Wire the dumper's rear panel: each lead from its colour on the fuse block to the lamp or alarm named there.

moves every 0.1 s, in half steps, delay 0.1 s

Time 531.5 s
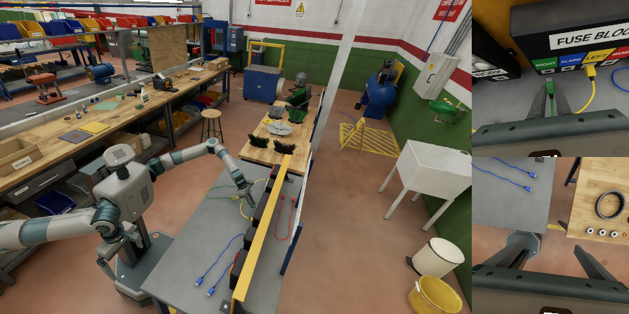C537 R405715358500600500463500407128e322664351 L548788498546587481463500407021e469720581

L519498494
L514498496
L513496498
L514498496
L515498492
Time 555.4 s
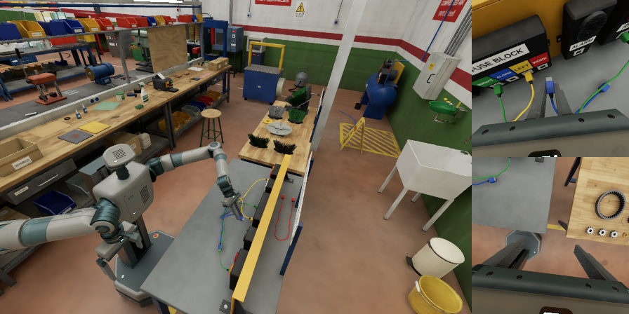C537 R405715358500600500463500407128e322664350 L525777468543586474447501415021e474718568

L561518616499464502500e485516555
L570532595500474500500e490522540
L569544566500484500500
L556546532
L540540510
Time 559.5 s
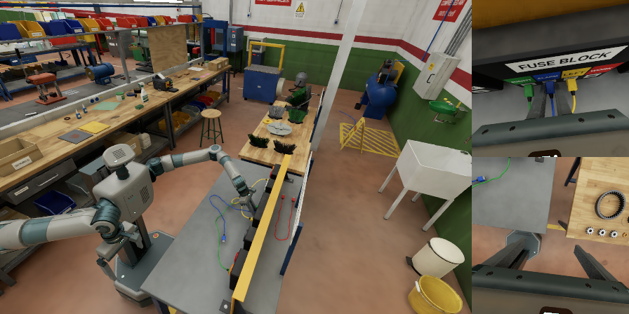C537 R406715358500600500463500407128e322664351 L549788483546587482463500407021e475726569

hold
hold
hold
hold
L497498501500500500515
Le500494496
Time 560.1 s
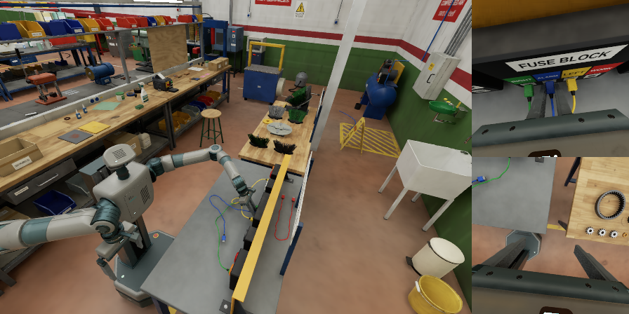C537 R405715358500600500463500407128e322664351 L549788483546587481463500407035e475726569

hold
hold
L494488503
L483472507
L465452506500502500500
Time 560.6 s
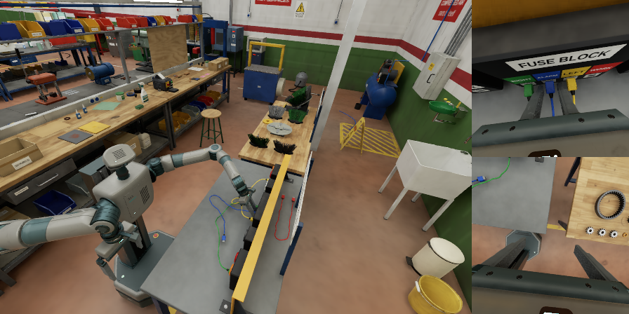C537 R405715358500600500463500407128e322664351 L549788483546587482463500407036e474724570

L445438501500510500500
L432438487500520500500
L428452478500532500500
L431470468500540500500
L435482464500546500500e493496517
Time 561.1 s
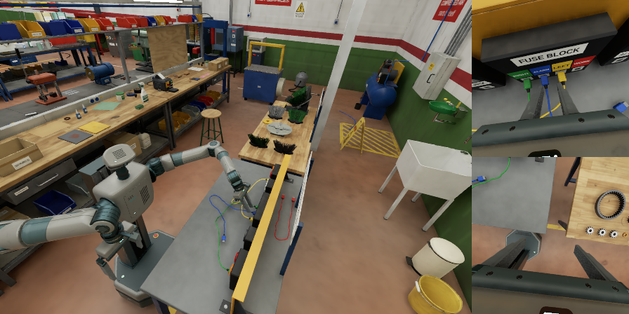C537 R405715358500600500463500407128e322664351 L536776480544586475450500414036e472720575

L439490461500548500500e496500512
L439492461500548500500e497504510
L438496458499548502500e501510503
L439498457499548502500e503506495
L439500457499548502500e505506491
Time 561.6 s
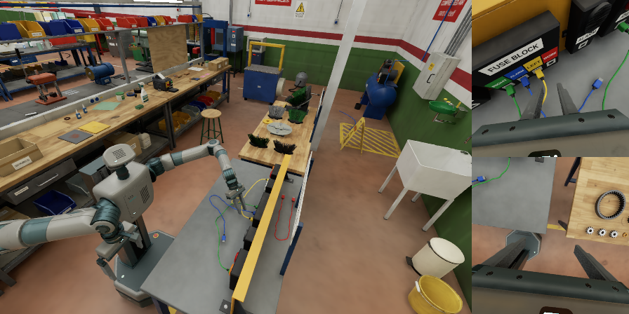C537 R405715358500600500463500407128e322664350 L523775472532587462423500436036e471721577

L440502455500548500500e506508489
L440504455500548500500
L443506454500548500500
L443506454500546500500
L445510455500546500500
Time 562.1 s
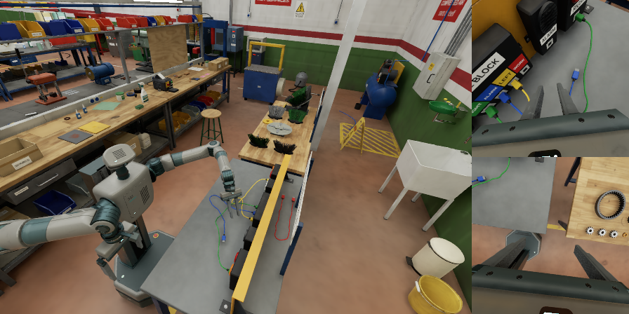C537 R405715358500600500463500407128e322664351 L513776463519587454407500463036e473723574

L445514453500546500500
L448520452498548499500
L454528451499544502500
L457538448499540502500
L466544453500530500500e516526452
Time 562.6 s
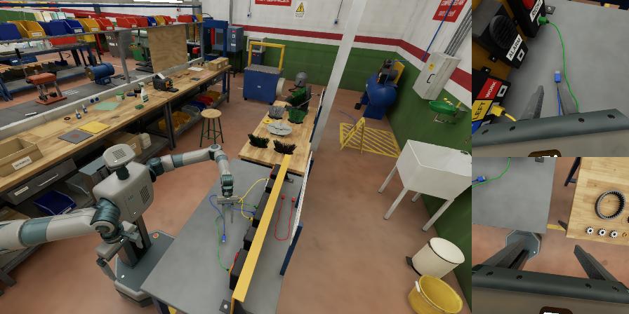C537 R405715358500600500463500407128e322664351 L501782452501587450400500498036e476728567

L476542460e512520459
L488532476
L493520487
L497508496
L498502499
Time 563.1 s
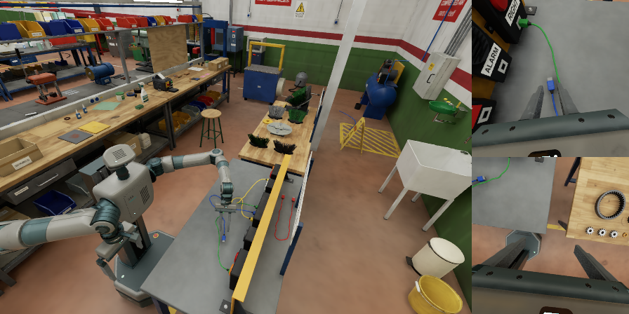C537 R405715358500600500463500407128e322664351 L498788446498587450400500505036e477731562

hold
hold
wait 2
L499508493500500500493
L499518486500498500500
L497530480
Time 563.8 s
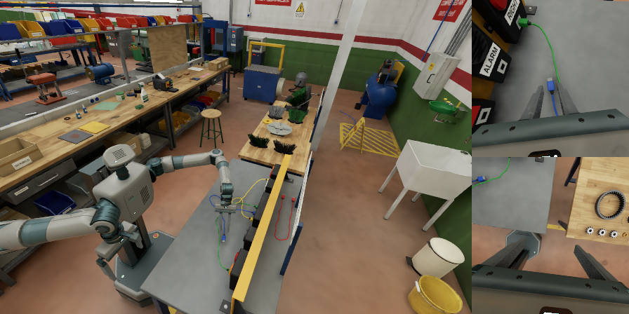C537 R405715358500600500463500407128e322664351 L499789445498587450400500505029e478732561

L498534483499496502500
L497538489
L499538497
L498538499
L499534502
